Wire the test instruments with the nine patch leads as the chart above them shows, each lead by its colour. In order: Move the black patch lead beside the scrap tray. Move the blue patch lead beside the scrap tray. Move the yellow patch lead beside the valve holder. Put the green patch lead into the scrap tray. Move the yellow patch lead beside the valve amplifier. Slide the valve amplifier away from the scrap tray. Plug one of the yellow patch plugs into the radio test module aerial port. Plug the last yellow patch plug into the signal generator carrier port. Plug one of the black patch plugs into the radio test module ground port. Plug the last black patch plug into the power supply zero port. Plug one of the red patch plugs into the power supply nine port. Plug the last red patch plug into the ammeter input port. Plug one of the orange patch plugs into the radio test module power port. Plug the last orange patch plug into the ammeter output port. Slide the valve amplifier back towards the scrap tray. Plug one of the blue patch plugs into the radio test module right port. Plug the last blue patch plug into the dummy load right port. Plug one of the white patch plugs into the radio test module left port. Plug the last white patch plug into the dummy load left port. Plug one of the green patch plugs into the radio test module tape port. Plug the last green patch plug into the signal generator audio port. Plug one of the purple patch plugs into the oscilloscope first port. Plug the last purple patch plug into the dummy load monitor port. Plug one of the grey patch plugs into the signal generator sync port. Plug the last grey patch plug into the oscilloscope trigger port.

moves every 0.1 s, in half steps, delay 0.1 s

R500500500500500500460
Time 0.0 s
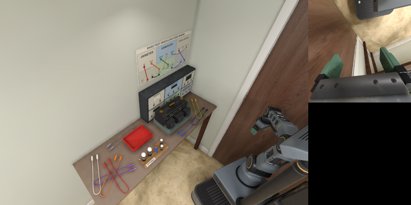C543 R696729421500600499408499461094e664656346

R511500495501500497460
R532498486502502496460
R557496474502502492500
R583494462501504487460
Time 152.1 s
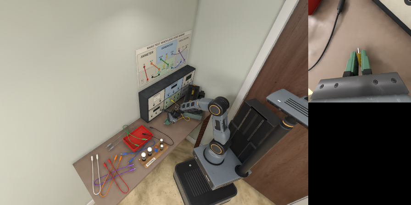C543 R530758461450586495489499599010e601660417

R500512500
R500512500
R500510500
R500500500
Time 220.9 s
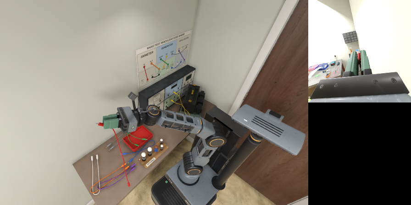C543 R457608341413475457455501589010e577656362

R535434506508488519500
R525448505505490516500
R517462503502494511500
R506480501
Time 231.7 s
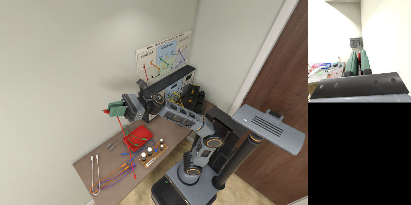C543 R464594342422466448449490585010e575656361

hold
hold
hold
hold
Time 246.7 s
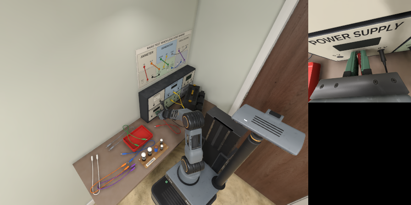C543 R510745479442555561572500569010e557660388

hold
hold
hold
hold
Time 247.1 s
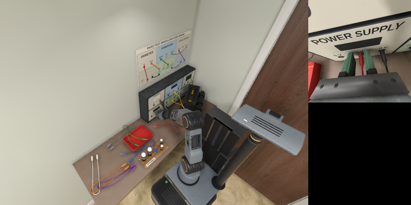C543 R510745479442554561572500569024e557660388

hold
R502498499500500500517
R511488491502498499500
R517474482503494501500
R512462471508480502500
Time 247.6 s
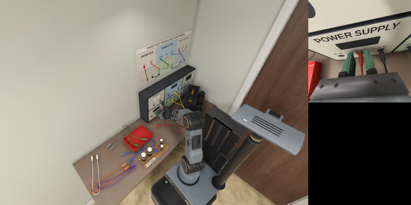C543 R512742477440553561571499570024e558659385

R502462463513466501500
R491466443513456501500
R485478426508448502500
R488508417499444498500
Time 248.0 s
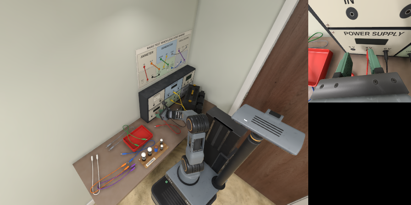C543 R511735466424548545547494588041e561657379

R494542422491444494500
R497572452487452492500
R498584482487460492500
R499570506492472496500
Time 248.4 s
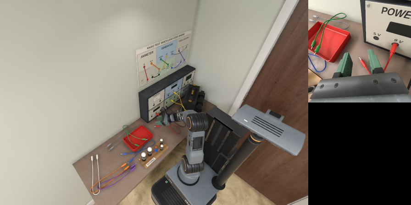C543 R510747455416553513514499599041e560660389

R500544507498482497500
R501520504502490499500
R498506501500496500500
hold
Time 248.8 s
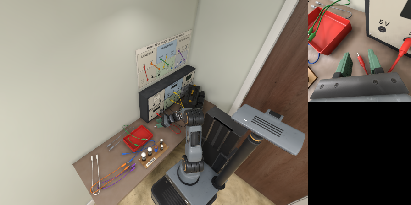C543 R510753456416554504505500600041e560663397

hold
R500500500500500500483
R500506500
R501510502
R501512502
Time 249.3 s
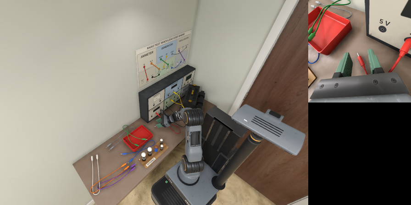C543 R510754456416554504505500600038e559664398

R502512499
R502512499
R500512500
R498510501
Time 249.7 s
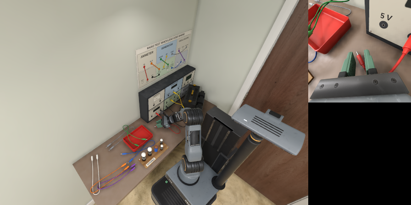C543 R510757456416554504505500600024e559665399

R500512500
R500512500
R500512500
R500500500
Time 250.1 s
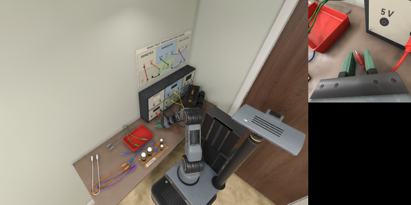C543 R510758456416554504505500600024e559665401

hold
hold
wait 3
R500500500502500499475
hold
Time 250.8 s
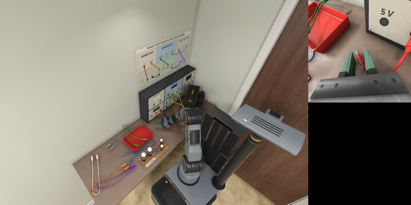C543 R510758456416554504505500600024e559665400

hold
hold
hold
hold
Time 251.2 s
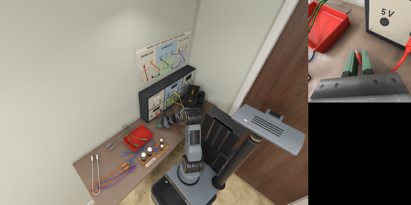C543 R510758456416555505505499600011e559665400

hold
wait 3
R510484501499504498500
R520462501501510497500
R527432501502516496500
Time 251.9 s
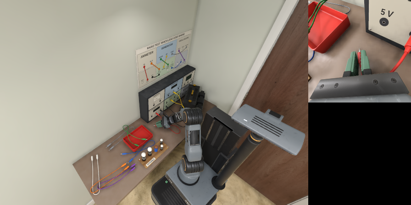C543 R511756456417555506507500600010e560663396

R523412506501524497500
R508396519501536497500
R488392532499546498500
R477392541498554501500
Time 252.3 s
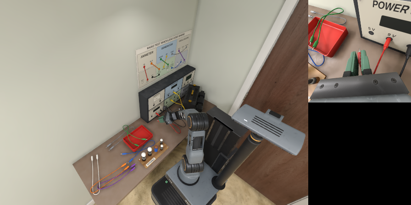C543 R514737459421557524528498596010e562657378

R475402545499556503500
R479416540502550503500
R482436531503542505500
R490462521502532506500
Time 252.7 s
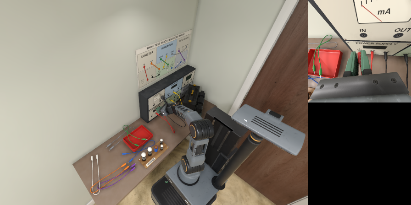C543 R510718468435556551561499579010e563655367

R493484512501524504500
R496496505
R498498501500504500500
hold
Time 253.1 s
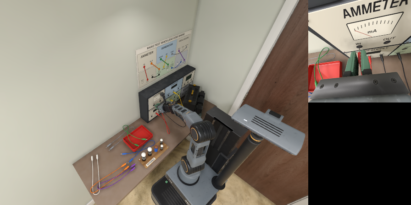C543 R508714470441554560572500570010e563655365

R500500500
hold
hold
hold
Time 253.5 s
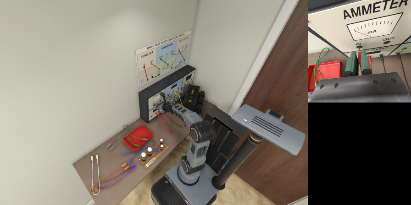C543 R508714470441554560572500570010e563655365

hold
R501500502
hold
R498500504
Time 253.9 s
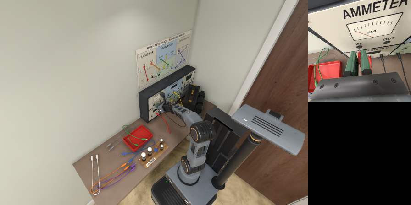C543 R509714470441554560572500570010e563655366

R494500506
R493500507
R494500506
hold
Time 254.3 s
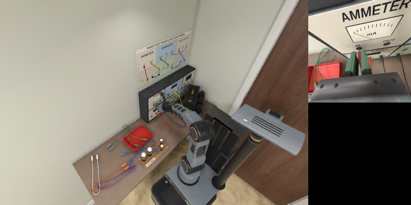C543 R508714471441555560572500570010e563655367

hold
hold
R494498506
R489498512
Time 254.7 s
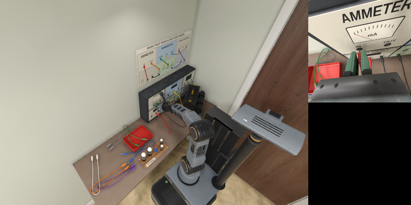C543 R507714472441555560571500570010e563655368

R486498514
R486498514
R483498518
R480500520
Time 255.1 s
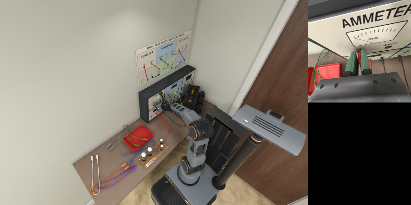C543 R505714474442555560572500570010e562656370

R485498517504500502500
hold
hold
hold
R493498507
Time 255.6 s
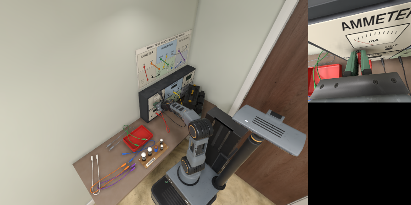C543 R505715474442556559571500570010e561656370

R498500501504500502514
R500500500
hold
hold
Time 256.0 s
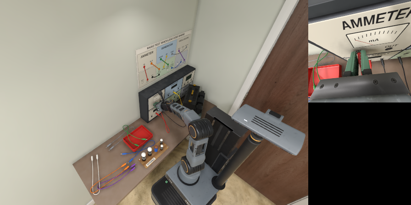C543 R505715474441554560571499570010e562656370

hold
hold
hold
hold
R502496496500502500517
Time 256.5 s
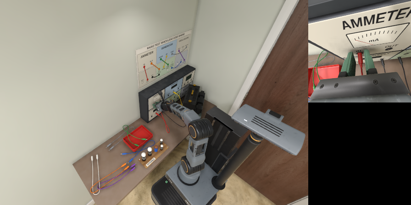C543 R505715474441554560571499570024e562656370

R514478486504508502500
R523462470508516504500
R510456443511530509500
R487468422514540514500
